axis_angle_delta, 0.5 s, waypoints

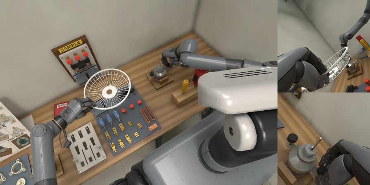R 576 -281 103, 0 0 -100, 97 26 0, 21, tips 17 25 124, 25 63 125, 6 62 125, -13 40 67. L 490 209 230, 24 -64 -73, -25 69 -68, 0, tips 17 -42 123, 24 -54 124, 6 -51 124, -14 -43 57. Base. Camera 58 140 928, 47 -18 -87, -50 -86 -9

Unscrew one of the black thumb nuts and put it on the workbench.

right position: -0.2 0.0 0.5; rotation: -0.02 0.02 1.00 23.1; gripper: 0.2; thumb: 0.1 1.8 -0.4; index: 0.0 -0.6 -0.2; middle: 0.0 -0.7 -0.4; ring: 0.0 0.0 -0.5
left position: 0.0 0.0 0.0; rotation: -0.92 -0.38 -0.01 0.2; gripper: 0.1; thumb: 0.9 -4.5 -3.1; index: -0.3 3.2 -2.2; middle: 0.0 2.8 -2.2; ring: 0.0 0.0 0.0
base: 0.0 0.0 0.0
